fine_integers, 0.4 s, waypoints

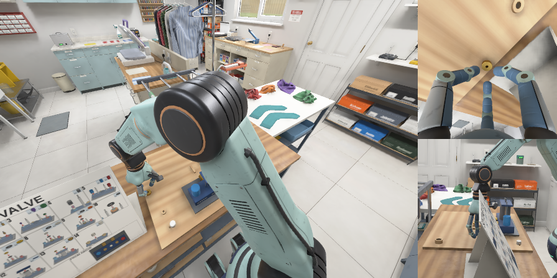R 433 237 66, 0 9 -100, -16 98 9, 29, tips 0 -24 146, 18 11 145, -18 11 146. Base. Camera 43 165 634, 60 -39 -69, -55 -84 0
43294,23726,6622,-2576,31232,1398,2853,0,-2420,14566,1837,1061,14541,-1846,1080,14554,0,0,0

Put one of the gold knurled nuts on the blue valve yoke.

43294,23726,5622,-2527,31195,1422,3437,0,-2452,14586,2194,1269,14628,-2203,1287,14640,20,-23,1
